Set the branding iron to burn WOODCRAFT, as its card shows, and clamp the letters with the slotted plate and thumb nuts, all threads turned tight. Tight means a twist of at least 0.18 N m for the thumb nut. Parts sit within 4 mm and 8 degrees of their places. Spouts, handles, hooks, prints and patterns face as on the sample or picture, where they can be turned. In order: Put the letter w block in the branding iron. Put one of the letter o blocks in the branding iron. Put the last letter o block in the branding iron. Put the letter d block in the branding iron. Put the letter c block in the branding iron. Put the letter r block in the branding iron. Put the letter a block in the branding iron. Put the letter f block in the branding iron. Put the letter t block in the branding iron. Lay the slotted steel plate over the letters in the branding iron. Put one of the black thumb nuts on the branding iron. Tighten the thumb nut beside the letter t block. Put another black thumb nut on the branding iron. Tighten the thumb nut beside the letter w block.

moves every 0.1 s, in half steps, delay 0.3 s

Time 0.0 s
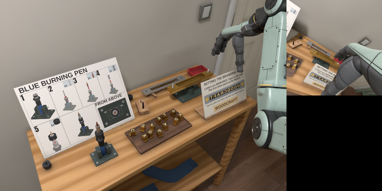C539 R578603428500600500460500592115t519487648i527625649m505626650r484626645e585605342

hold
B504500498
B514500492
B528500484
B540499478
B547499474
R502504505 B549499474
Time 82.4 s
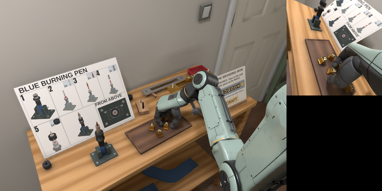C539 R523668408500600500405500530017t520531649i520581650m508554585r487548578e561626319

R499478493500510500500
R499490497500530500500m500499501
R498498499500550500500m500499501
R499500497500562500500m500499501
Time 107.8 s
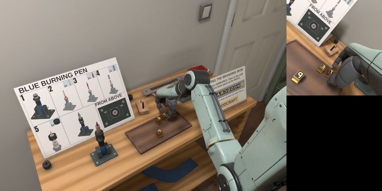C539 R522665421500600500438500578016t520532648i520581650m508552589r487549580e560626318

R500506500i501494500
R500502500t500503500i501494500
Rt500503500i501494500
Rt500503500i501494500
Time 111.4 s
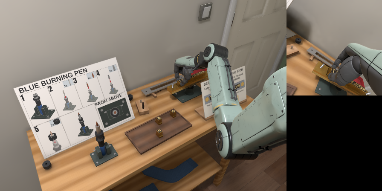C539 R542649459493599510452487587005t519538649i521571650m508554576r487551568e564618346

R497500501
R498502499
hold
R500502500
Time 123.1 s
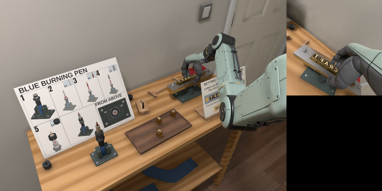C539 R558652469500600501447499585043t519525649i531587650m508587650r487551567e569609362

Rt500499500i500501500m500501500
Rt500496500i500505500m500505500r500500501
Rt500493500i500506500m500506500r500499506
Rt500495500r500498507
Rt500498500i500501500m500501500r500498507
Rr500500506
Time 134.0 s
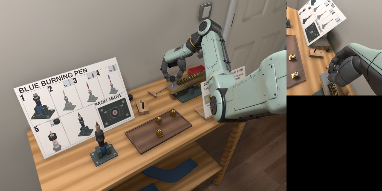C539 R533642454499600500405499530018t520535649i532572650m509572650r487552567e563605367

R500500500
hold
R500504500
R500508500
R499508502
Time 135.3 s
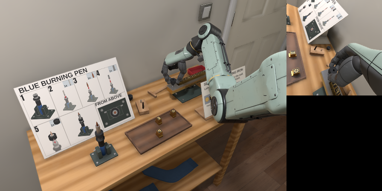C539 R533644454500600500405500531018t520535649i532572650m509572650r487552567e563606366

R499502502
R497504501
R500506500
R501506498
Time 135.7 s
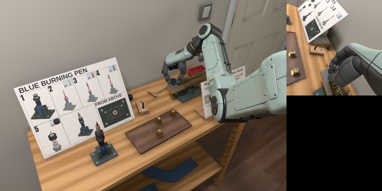C539 R533644454500600500405500531018t520535649i532572650m509572650r487552567e563605366

hold
hold
hold
R500502500
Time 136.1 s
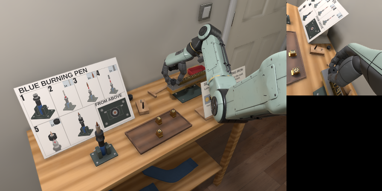C539 R533646454500600500405500531018t520535649i532572650m509572650r487552567e563606366

R500508500
R500510500
R500510500500504500500
R500506500500518500500t504529490i496484494
R500506500501532498500
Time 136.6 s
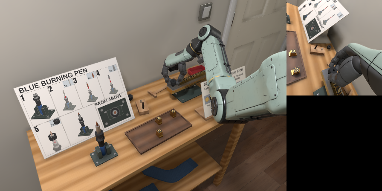C539 R533647454500600500405500531018t520535649i532572650m509572650r487552567e563606366

R500506500501542498500
R500506500500550500500
R500506500500554500500
R500506500500552500500
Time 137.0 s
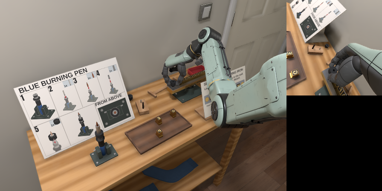C539 R533647454500600500411500546018t520535649i531573650m509572650r487552567e563610360

R500506500500546500500
R498506499500538500500t502522493i498487496m499491496
R498506499501522498500t501508498i499496499m500497499
R500506500501508498500t500499500i500501500m501500500
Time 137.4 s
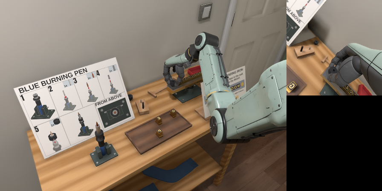C539 R533647454500600500436500577018t520535649i531573650m509571650r487552567e560615351

Rm500501500
Ri500501500m500501500
Rt500500499m500501500
R498504499t500498500i499503500m500503500
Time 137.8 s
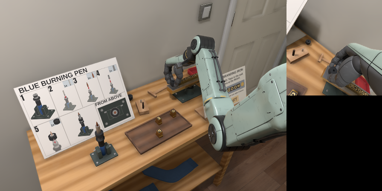C539 R533647454500600501447499585021t520533649i531574651m509572650r487552567e560616349

Rt500494500i499509499m500510500r500498503
Rt500491500i499512499m500515500r500497507
Rt500491500i500511500r500497508
Rt499496500i500505500r500499507
Rt499500500m499501500r500500505
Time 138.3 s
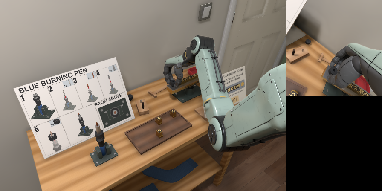C539 R533648454500600501447500585036t520527649i530583650m509583650r487550571e559616349

Rr500500503
R500496500t500502500
R500492500t500501500r500500501
R500490500
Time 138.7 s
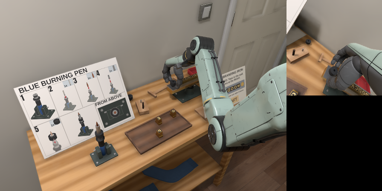C539 R533648454500600501447500585045t519523649i530588650m508588650r487549578e559616349

R500490500
hold
hold
hold
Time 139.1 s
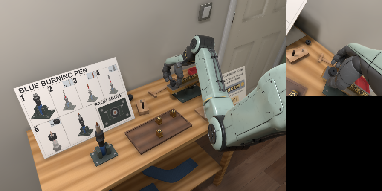C539 R533646454500600501447500585044t519524649i530588650m508588650r487549579e559616350

R494500504
R485500509
R476500510
R470500509
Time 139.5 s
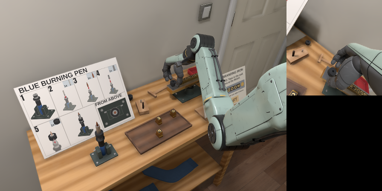C539 R533646454500600501447500585044t519524649i530588650m508588650r487549579e559616350

R470500515
R474500526499500502500t500504500
R488500534t499506500
R502500536
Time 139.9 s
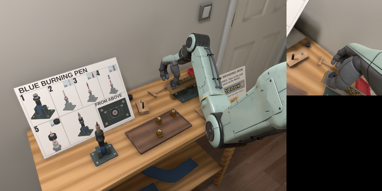C539 R528646456500600500447500585048t520521649i530588650m508588650r487549579e557614353

R519500532t495505499
R532500522t493502499
R539500506
R539502490t495495500
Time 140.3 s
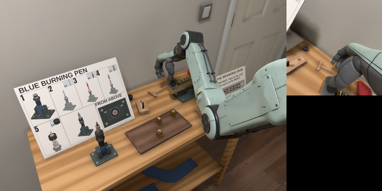C539 R525646463500600499447500585042t524527649i530588650m508588650r487549579e556611358

R529502478t497492501
R516502468t499491501
R500502465t501491501
R484502467t505493501
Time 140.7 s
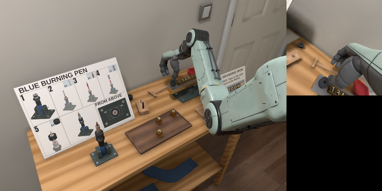C539 R532645464499600500447500585037t516531647i530588650m508588650r487549579e559611357

R473502478t506496501
R466502492t506499501
R468502508t506503501
R474502521t504506500
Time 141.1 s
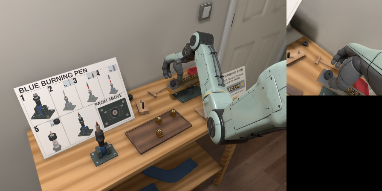C539 R532645457500600500447499585048t515520648i530588650m508588650r487549579e558614352

R487502531t502507500
R500500535t499508500
R517500531t496508499
R532500522t494505499
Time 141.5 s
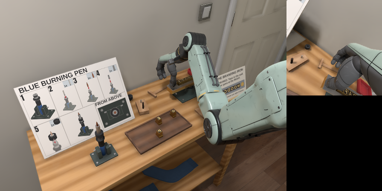C539 R525646459500600499447500585050t523519649i530588650m508588650r487549579e556612356

R538500508t492500499
R536502491t493496500
R528502475t495492501
R517500466t498490501
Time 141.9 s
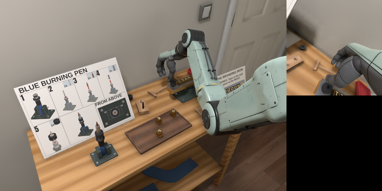C539 R528645465500600500447500585037t523532648i530588650m508588650r487549579e558610359

R500502463t501490502
R484502467t504491501
R473502478t506495501
R467502490t506499501
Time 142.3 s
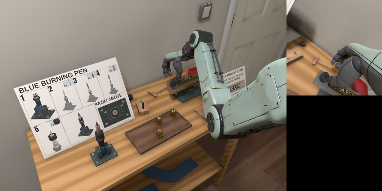C539 R534645461499600500447499585042t513527648i530588650m508588650r487549579e559613354

R466502508t506503500
R474502521t504505500
R488502529t502507500
R501502533t499508499
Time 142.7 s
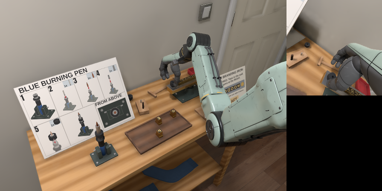C539 R527645457500600500447500585052t520517649i530588650m508588650r487549579e557614353

R517502531t496508499
R531500524t494505499
R540500508t492501500
R539500490t493497500
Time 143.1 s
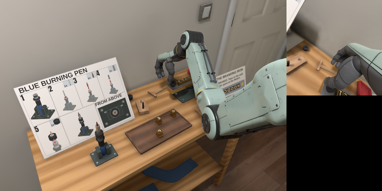C539 R525646463500600499447500585044t526524649i530588650m508588650r487549579e556611358

R528500475t494493501
R514500467t498491501
R500502465t501491501
R485502468t504491501
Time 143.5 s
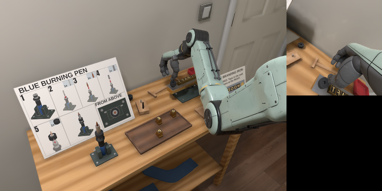C539 R532645464499600500447500585036t517532647i530588650m508588650r487549579e559612357

R473504478t506494501
R465504490t507498501
R467502506t506501501
R474502521t505504501
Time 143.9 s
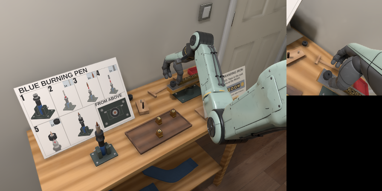C539 R532645457500600500447500585047t515521648i530588650m508588650r487549579e558614352

R487502531t503506500
R500500535t500509499
R517500531t496510499
R531500524t493507499
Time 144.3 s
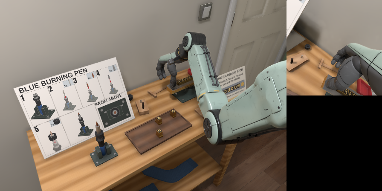C539 R525646459500600499447500585052t523517650i530588650m508588650r487549579e556612356

R540500508t490502500
R540500493t490498500
R530500476t492493501
R519500465t494487501
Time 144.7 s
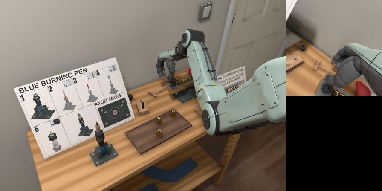C539 R528645465500600500447500585037t525531648i530588650m508588650r487549579e558610359

R503502462t498487501
R486504466t502485502
R473504478t504488502
R466504483498500499500t509488502
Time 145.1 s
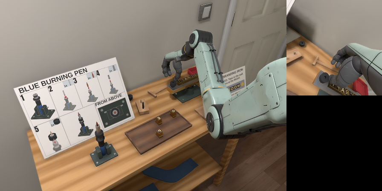C539 R533645461499600500447499585037t513531647i530588650m508588650r487549579e559613354

R468500484t512492502
R475496483t513501501i500499500m500498500
R491494490500492500500t506504500i501500500m500499500
R508494497500482500500t501512498i500497499m500497499r500500499
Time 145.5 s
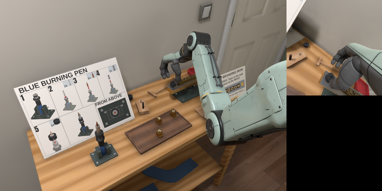C539 R529644457500600501447500585050t509519648i530588650m508588650r487549579e557614352

R515498500499472502500t499503500i500499500m500499500r500499500
R515500500499466502500t499503500i500498500m500498500
R514498497500464500500t500502500i500500501
R512496497500464500500t501514497i499494499m500494498r500501498
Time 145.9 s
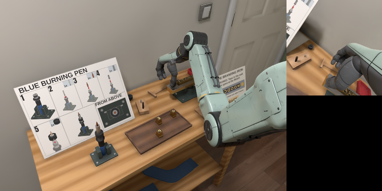C539 R527644455501600500439500579041t520525648i531586649m508586649r487549579e558614354

R514498497500462500500t500502500i500499500m501500500r500501500
R515498500500462500500t500505500i500497500m500497500r500501500
R516498498500466500500t499495501i501502500m500502501r500500501
R512498498499470502500m500502501
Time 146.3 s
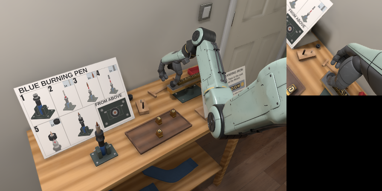C539 R530643454500600500419500559030t520533647i530582649m508582649r487549578e561610359

R505500498497482501500t499496501
R503500499498494499500
Ri500500501
hold
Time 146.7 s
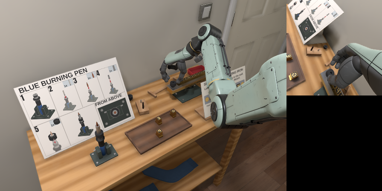C539 R533643454499600500407499537036t520529648i531584649m508584650r487549579e563607364

R500502500
R500514500500498500500
R500526500500496500500
R502518501
R502506501
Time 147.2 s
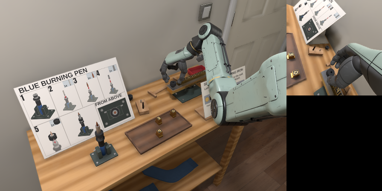C539 R533644454500600500407500536037t519528649i531584650m508584650r487549579e563607364

hold
hold
R498502499t500505500i500495500m500496500
R498504499t500506500i500494500m500494500
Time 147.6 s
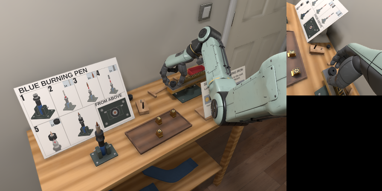C539 R533647454500600500406500534037t519528649i531584650m508584650r487549579e563607364

Rt500506500i500493500
Rt500505500i500493500m500494500
Rt500500499i500493500m500494500
R500500500i500493500m500494500
Rt500501499i499498499m500499499
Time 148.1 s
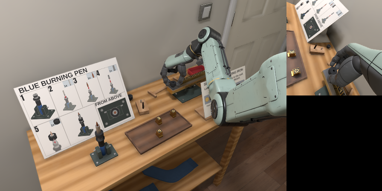C539 R533647454500600500406500534024t519534649i531576650m508578650r487549579e563607364

R502500501500502500500t501516497i498494498m500494497r500500499
R503500499500514500500t503530491i497488495m499488494r500500496
R503500499500528500500t503531490i498486495m499487494
R500500500501538498500t503526491i498487495r500500496
